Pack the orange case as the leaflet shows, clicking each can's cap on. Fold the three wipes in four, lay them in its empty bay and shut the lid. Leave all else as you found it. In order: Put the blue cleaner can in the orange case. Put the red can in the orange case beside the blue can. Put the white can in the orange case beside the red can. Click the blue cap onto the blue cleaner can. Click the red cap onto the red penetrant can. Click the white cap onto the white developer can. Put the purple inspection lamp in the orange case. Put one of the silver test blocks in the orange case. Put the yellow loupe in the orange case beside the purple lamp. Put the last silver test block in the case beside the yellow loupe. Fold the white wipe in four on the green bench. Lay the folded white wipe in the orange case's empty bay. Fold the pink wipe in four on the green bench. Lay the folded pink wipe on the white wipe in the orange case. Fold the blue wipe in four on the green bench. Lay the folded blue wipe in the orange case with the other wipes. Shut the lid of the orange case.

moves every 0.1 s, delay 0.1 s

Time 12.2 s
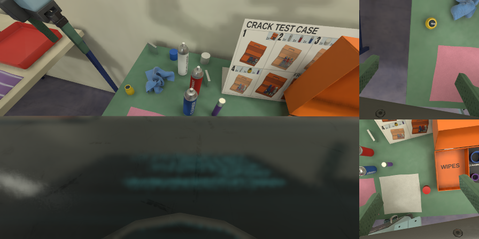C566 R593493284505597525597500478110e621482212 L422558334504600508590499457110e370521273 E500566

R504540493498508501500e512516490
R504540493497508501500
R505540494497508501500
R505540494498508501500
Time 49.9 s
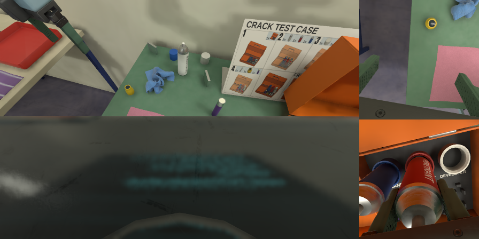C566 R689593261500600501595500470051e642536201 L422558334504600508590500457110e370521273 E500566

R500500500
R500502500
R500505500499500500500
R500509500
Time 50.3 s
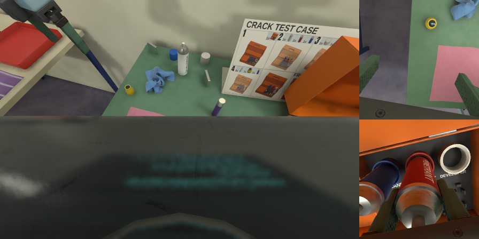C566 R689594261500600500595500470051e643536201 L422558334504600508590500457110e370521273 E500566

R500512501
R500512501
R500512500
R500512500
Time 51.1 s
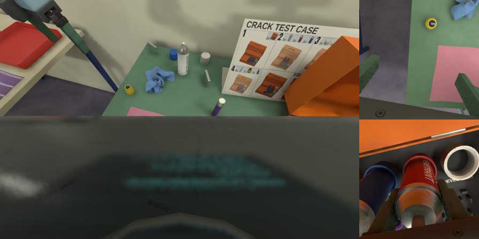C566 R689604261500600500595500470051e643537202 L422558334504600508590500457110e370521273 E500566

R499504501
hold
hold
R500503500
R500503500500500500515
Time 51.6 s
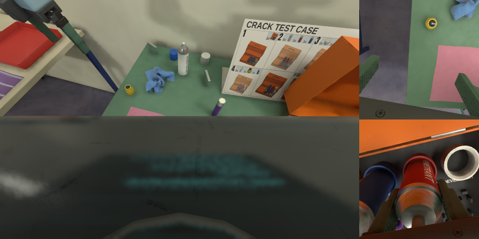C566 R689604261500600500595500470051e643537203 L422559334504600508590499457110e370521273 E500566

R500501500
R500499500
hold
hold
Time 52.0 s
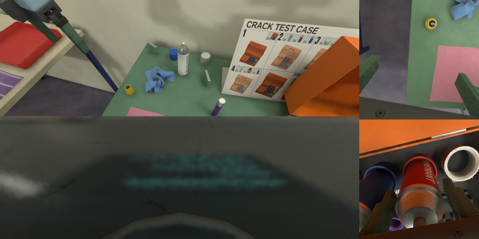C566 R689604261500600500595500469066e643537202 L422558334504600508590500457110e370521273 E500566

R500499500
hold
R500499500
R500492500
R500484500
R500475500
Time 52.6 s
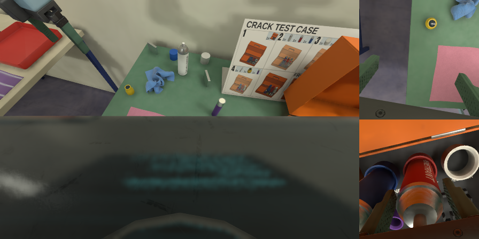C566 R689602261500600500595500469066e643536202 L422558334504600508590500457110e370521273 E500566

R500468500e500500499
R499465500
R495466500500500500505
R485471501
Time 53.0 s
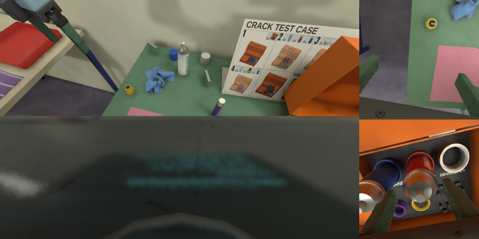C566 R689590262500600500595500470066e643536201 L422559334504600508590500457110e370521273 E500566

R474476503500500500505
R464480504
R458483506500500500504
R456486507e497501492
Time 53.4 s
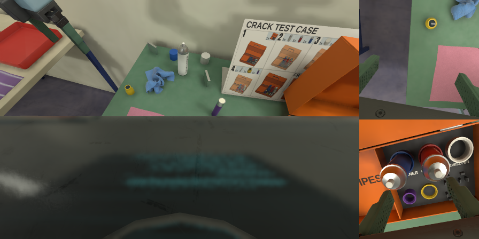C566 R676578264500600500595500470081e641534197 L422559334504600508590500457110e370521273 E500566

R456489510500500500504e499502498
R456492513500499501500e501501503
R456495516500498501504e503501508
R456497518500497501500e505502513
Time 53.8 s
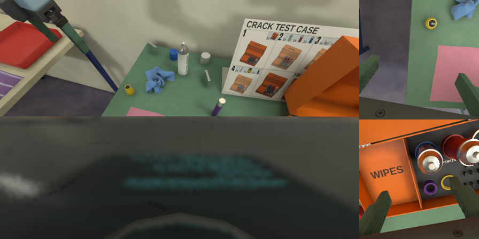C566 R660573268500600500595500470085e641534196 L422558334504600508590500457110e370520273 E500566

R456499519500497501504
R456498519500498501500
R456499518500498501504
R456498518500497501500
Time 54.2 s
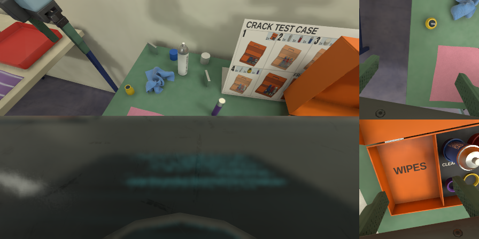C566 R641572277500600500596500474093e643535203 L422559334504600508590500457110e370521273 E500566

R457498519500497500504
R457498519500497500500
R457499519501497501500
R457499519502496501500
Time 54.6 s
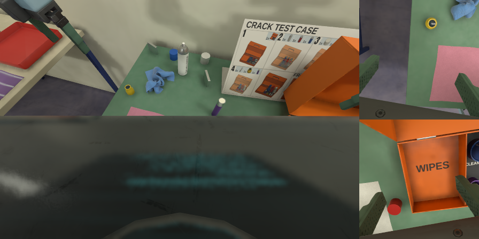C566 R620571286500600500598500478101e646536220 L422559334504600508590500457110e370521273 E500566

R457499519503495500503
R457499520503495500500
R457500520503495501500
R457500521503495501500
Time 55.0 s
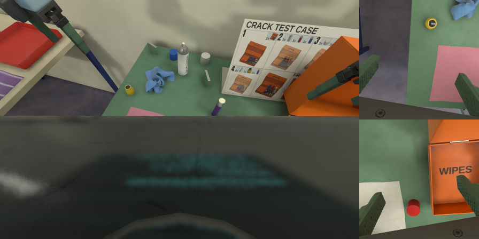C566 R603571294501600503599500484104e646538234 L422559334504600508590500457110e370521273 E500566

R457500520503495500503e489504548
R457500520503494500500e486501547
R457499520504494500500
R457499520504495501500
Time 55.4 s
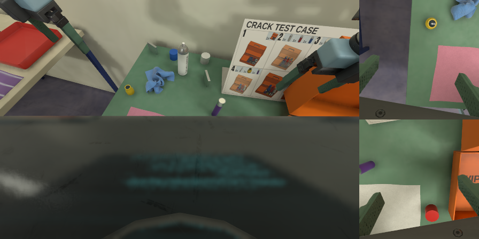C566 R585571303500600507600500492107e641539254 L422559334504600508590500457110e370521273 E500566

R457499521503495501503
R458500522503495500500
R459500523503495500500
R461500526504494501500
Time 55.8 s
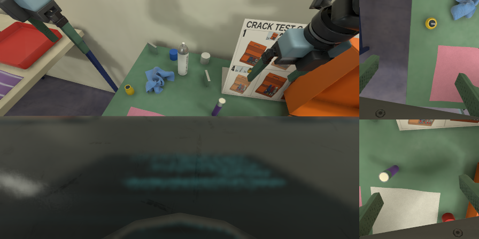C566 R564571314500599513600500501110e628540279 L422558334504600508590500457110e370520273 E500566

R463501530505493501500
R465502533505493501500
R466502534505494502500
R466501535506494502500e473498521
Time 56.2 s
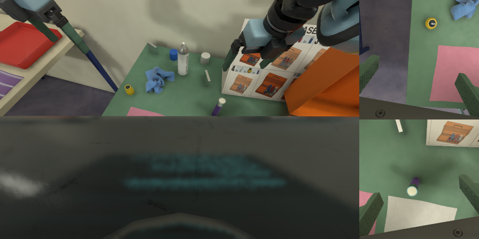C566 R549572328498598519599500510110e615542291 L422558334504600508590500457110e370521273 E500566

R466501535506493501500
R467501535506493501500
R467502535505494502500
R467502536505494502500
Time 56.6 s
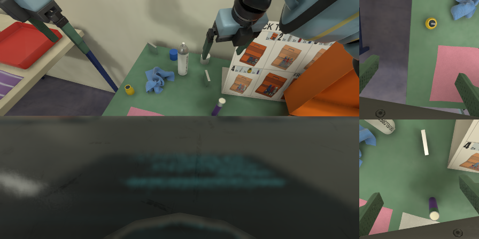C566 R535572343494596526598501520110e602541300 L422559334504600508590500457110e370521273 E500566

R466502536506493501500
R466501535506493501500
R467501533505494501500
R474501528504495501500
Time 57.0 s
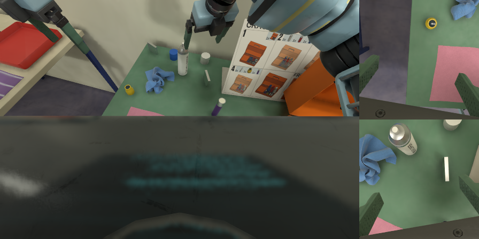C566 R520573359490594532596500529110e587541306 L422559334504600508590500457110e370521273 E500566

R482501521504496501500
R491500511
hold
hold
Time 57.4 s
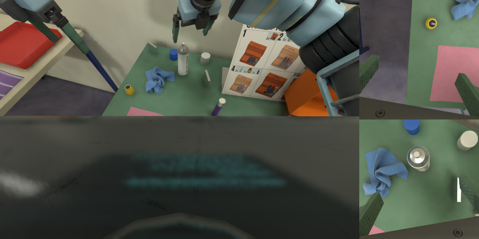C566 R514574366488593535594500534110e582541307 L422559334504600508590500457110e370521273 E500566

hold
R499506504500500501497
R498512508500500501489
R496519512e493505502
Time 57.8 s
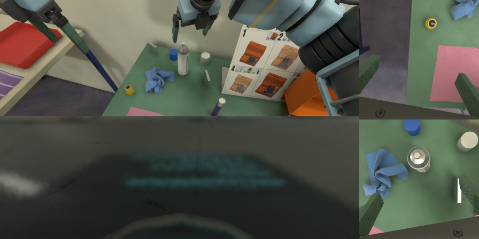C566 R513575367487593535594501534100e582543307 L422559334504600508590500457110e370521273 E500566

R495522516500500500492
R495524517
R494525516500500500495
R495527515
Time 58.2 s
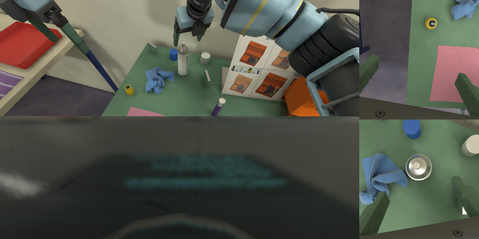C566 R511585374487593535594501534086e577546308 L422558334504600508590500457110e370520273 E500566

R495527514501500500496
R495528513
R495528512500500500496
R496528511
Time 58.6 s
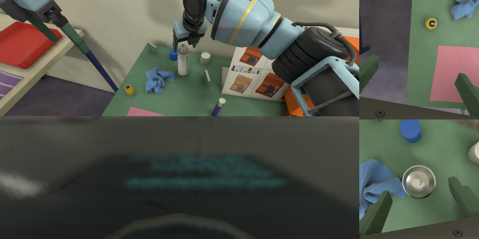C566 R509597379487593535594500534077e571552308 L422558334504600508590500457110e370520273 E500566

R495527510
R496523508
R497516507
R499508504
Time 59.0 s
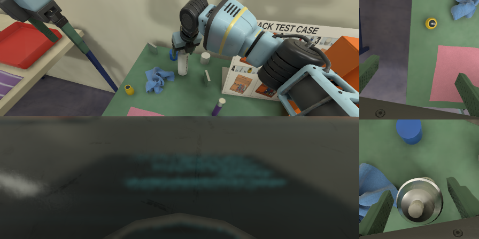C566 R508608383488593535594500534078e565556308 L422558334504600508590500457110e370520272 E500566

hold
hold
hold
R500500500500500501460
R500500500500500501460
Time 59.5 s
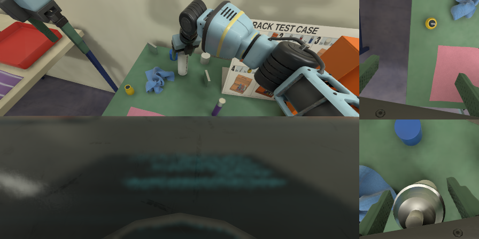C566 R508609384487593535594500534078e565557308 L422558334504600508590500457110e370521273 E500566

R500500500500500500460
R500500500500500500460
R499500500500500500460
R499500500500500500490
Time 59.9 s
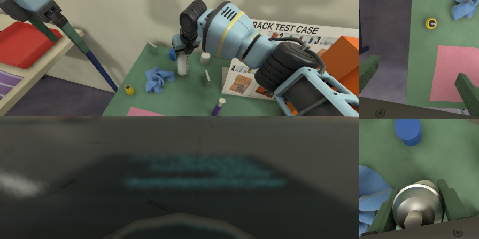C566 R508609384487593535594500534052e565557308 L422558334504600508590500457110e370521273 E500566

R500500500500500500490
R500500500500500500490
hold
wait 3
R500492499
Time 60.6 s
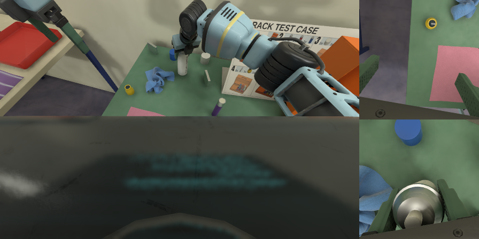C566 R508609384487593535594500534052e565557308 L422558334504600508590500457110e370521273 E500566

R501484498e504489502
R501473498e506483503
R502466496
R504465490
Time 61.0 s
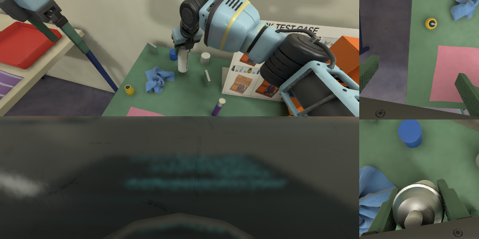C566 R508599383487593535594500534052e568551308 L422558334504600507590499457110e370520272 E500566

R508466484
R512470476
R514470470
R515471468
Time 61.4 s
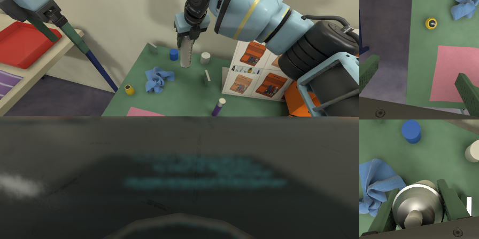C566 R512585373487593536594501533052e578546308 L422558334504600508590499457110e370520272 E500566

R516472468e528487494
R520476468500501499500
R525481469500502499500
R531489471499505500500
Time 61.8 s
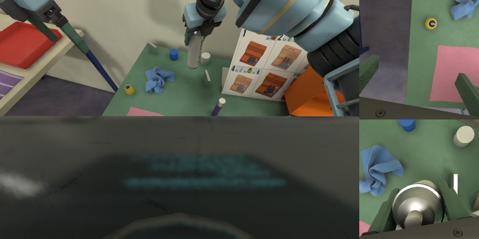C566 R520575360488592536595500532052e591542304 L422559334504600508590499457110e370521273 E500566

R537494473499507500500
R539497473500507500500
R540498473500508500500e538499479
R540498473499508500500e537498477
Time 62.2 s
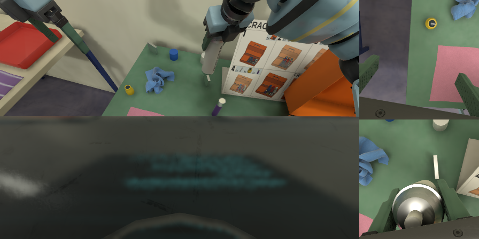C566 R534573349491592537597500524052e603543299 L422559334504600508590499457110e370521272 E500566

R541498473499508500500e535499475
R540499473499508500500e534500473
R540499473500508500500e533499471
R541499473500508500500e532499468
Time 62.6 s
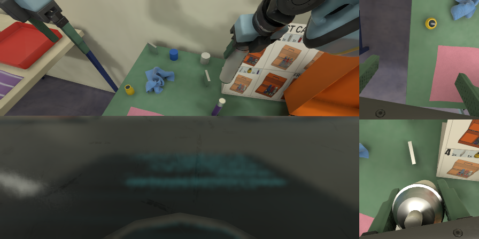C566 R553572336496592538599500510052e622542285 L422559334504600508590499457110e370521272 E500566

R541498473499508500500e531498465
R540497473499508500500
R540499473499507500500
R540501474500506499500
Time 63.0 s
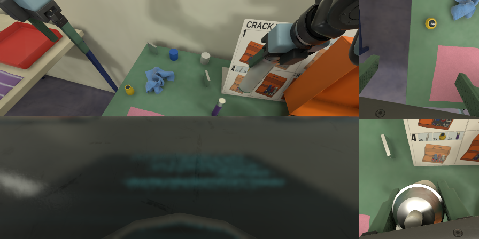C566 R570571323500593537600501499052e635541269 L422559334504600508590499457110e370521273 E500566

R540501475500506499500
R541502476499505500500
R542503476499505500500
R542503476500505500500
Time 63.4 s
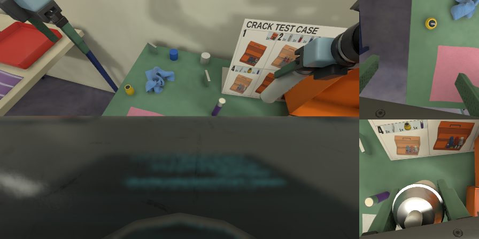C566 R588572312503593537600500491052e644540246 L422559334504600508590499457110e370521272 E500566

R541503476500504499500
R540503477500504499500
R540503477499505500500
R541503477499505500500e497494444
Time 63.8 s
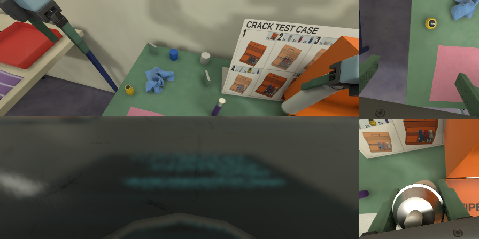C566 R606573302506593537599500484052e646535221 L422559334504600508590499457110e370521273 E500566

R542503477500504500500e492497448
R541503477500504500500
R541503476500505499500
R540503476500505499500
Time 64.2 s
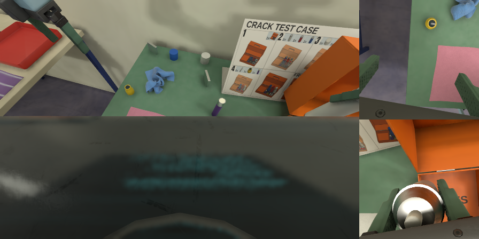C566 R621575292507593537598501479052e643534204 L422558334504600508590499457110e370521273 E500566

R539503474499505500500e485500463
R536502471
R531502469500502500500
R529502466500502499500
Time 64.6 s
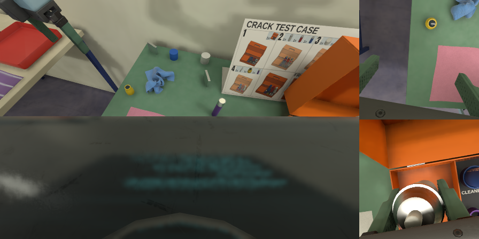C566 R637576280509593536596501473052e636533186 L422558334504600508590499457110e370521272 E500566

R528502465e479504468
R528502465500502500500e479507471
R528503465499502500500e480505475
R529503466e482504479
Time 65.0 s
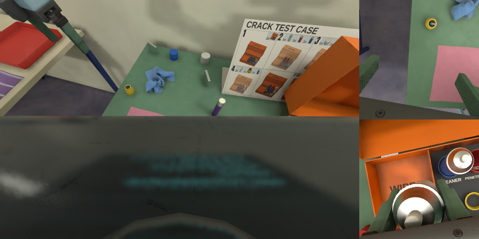C566 R649577264510593536596501471052e627535173 L422558334504600508590499457110e370520273 E500566

R530502469500501500500e485505484
R532501474e490504490
R533501478e496503496
R534500481499501499500e500503500
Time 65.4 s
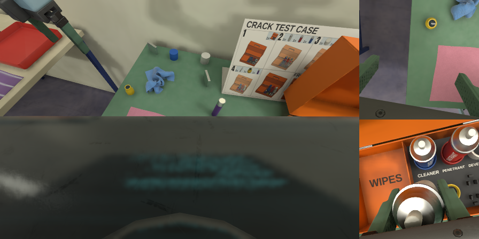C566 R664579250510593536595501470052e620537165 L422558334504600508590499457110e370521273 E500566

R535501481
R535501481
R534500482
R527500485500500500500
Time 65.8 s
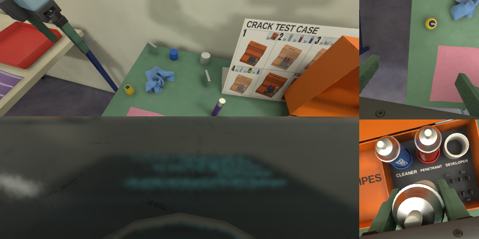C566 R679579241511593535595500469052e622538166 L422558334504600508590500457110e370520272 E500566

R519500490
R510500494
hold
hold
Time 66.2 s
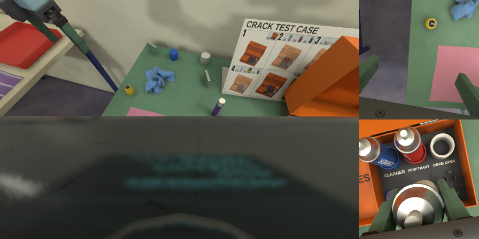C566 R684579238511593535595500470052e623538167 L422558334504600508590500457110e370520272 E500566

hold
R507500505
R515501510
R523502515
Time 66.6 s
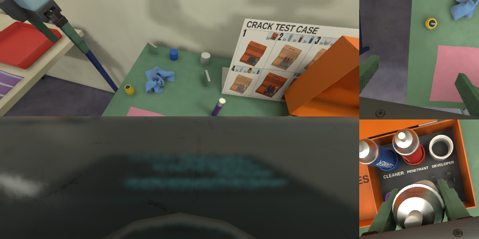C566 R687580240511593535595500470052e625538170 L422558334504600508590500457110e370521273 E500566

R529503518
R532503521
R532503521501500500500
R529504521
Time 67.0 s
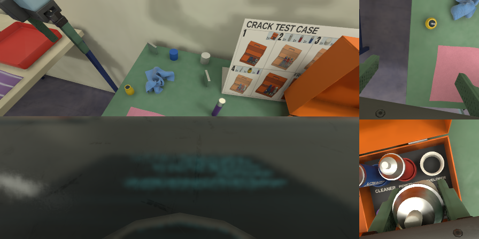C566 R700581248511593536595501470052e634538183 L422558334504600508590500457110e370520272 E500566

R524507520
R516511520e511506523
R510515518
R506517514
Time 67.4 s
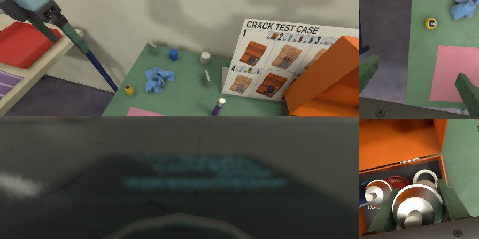C566 R708587256511593536595500470052e640540193 L422558334504600508590500457110e370520272 E500566

R503518509
R501515505
R500511502
R500506501
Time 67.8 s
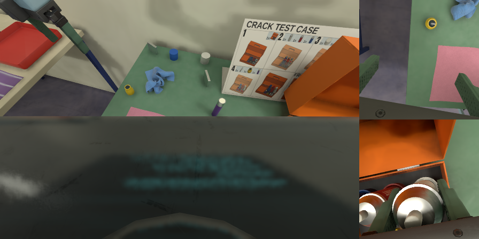C566 R709593259511593536595500470052e641541196 L422558334504600508590500457110e370520272 E500566

hold
hold
R499499499
hold
hold
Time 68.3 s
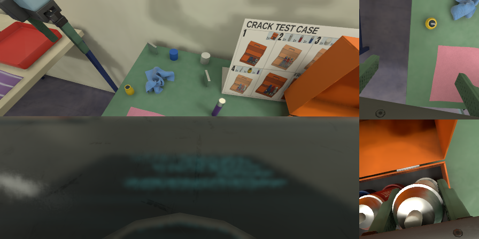C566 R709594259511593536595500470052e641541196 L422558334504600508590500457110e370520272 E500566

R501502500
R501505499
R501509499
R501511499
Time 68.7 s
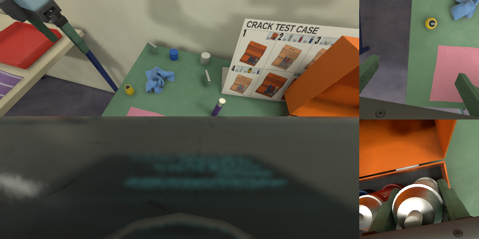C566 R709596259511593536595500470052e641542196 L422558334504600508590500457110e370520272 E500566

R501512500
R500512500
R500513501
R500512501
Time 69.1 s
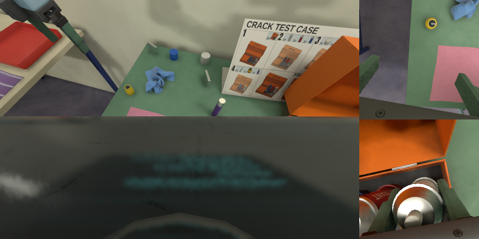C566 R710601259511593536595500470052e641542196 L422558334504600508590500457110e370520272 E500566

R500510500
R500507500
hold
hold
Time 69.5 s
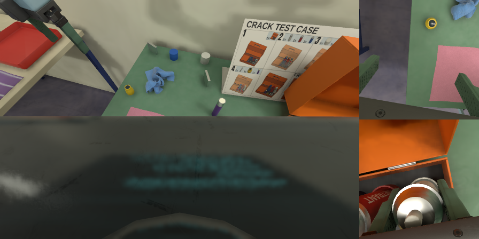C566 R710606259511593536595500470052e641543197 L422558334504600508590500457110e370520272 E500566

hold
R500501500
R500503499
hold
hold
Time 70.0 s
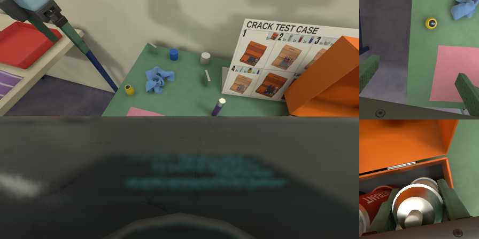C566 R710606259512593536595500470052e641544197 L422558334504600508590499457110e370521273 E500566

R500503500
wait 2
R500502500
R500502500500500500515
R500501499
R500500499
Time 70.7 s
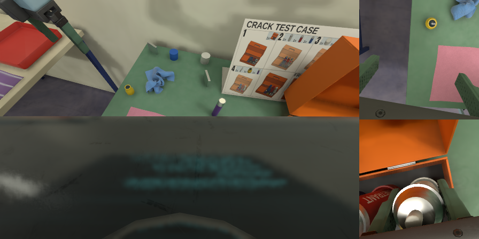C566 R710606258511593536595500470066e641543197 L422558334504600508590500457110e370520272 E500566

hold
R500499500
hold
R500500500
hold
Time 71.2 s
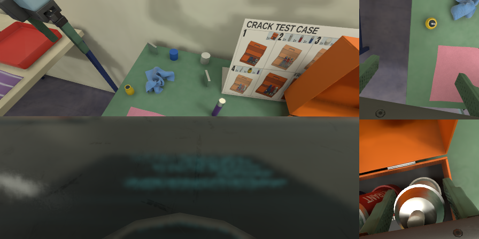C566 R710605258511593536595500470067e641543196 L422558334504600508590500457110e370520272 E500566

hold
R499494497
R498487495499500500500
R498479492e497498492
R497474489
